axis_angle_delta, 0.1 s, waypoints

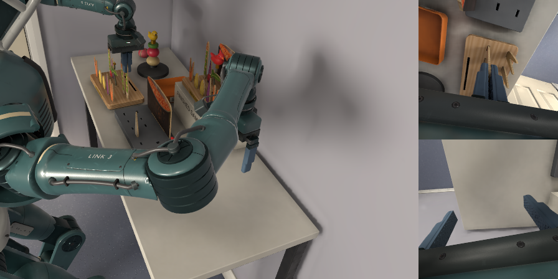R 468 -293 240, 0 0 -100, 0 100 0, 110. L 487 321 150, -1 1 -100, -100 7 1, 3. Base. Camera 15 -776 783, 49 61 -62, 82 -56 10

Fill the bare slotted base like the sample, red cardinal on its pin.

left position: 0.0 0.0 -0.7; gripper: 0.0
base: 0.0 0.0 0.0
